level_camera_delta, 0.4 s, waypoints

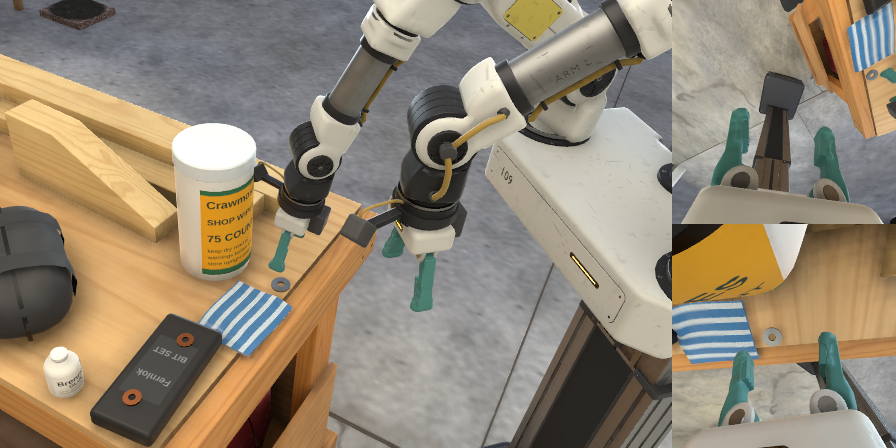R 1 705 776, -14 99 5, 32 -1 95, 72. L 138 518 541, 0 100 0, -30 0 95, 72. Camera 1757, 7 64 76, 99 -11 0

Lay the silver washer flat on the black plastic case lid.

R499553497500502501500 L500500501
